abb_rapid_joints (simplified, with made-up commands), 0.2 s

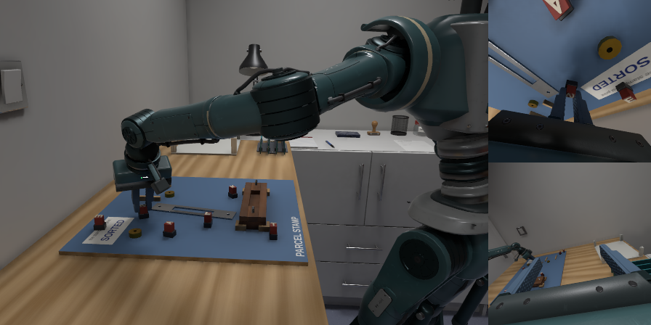R joints 26 18 -20 139 -126 62 1, 400 -3 318, 49 87 -7, 87 -49 -4, 110. L joints 114 112 -124 85 -83 57 145, 311 648 37, 42 -5 -91, 11 99 0, 15. Torso joints 456. Base. Camera -451 830 363, 83 -48 -29, -50 -87 1
T_ROB_R: MoveAbsJ [25.8,17.9,-20.1,138.9,-126.2,62.4,1.2], v10, fine, tool0;
T_ROB_R: g_MoveTo 110.0;
T_ROB_L: MoveAbsJ [113.7,111.7,-123.9,85.0,-83.4,56.8,144.7], v10, fine, tool0;
T_ROB_L: g_MoveTo 14.8;
Set_torso [455.7];
Set_base [0.0,0.0,0.0];

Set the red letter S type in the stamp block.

T_ROB_L: MoveAbsJ [112.8,112.1,-120.8,86.0,-84.0,59.0,145.6], v80, fine, tool0;
T_ROB_L: g_MoveTo 11.1;
Set_base [0.0,-0.1,0.0];
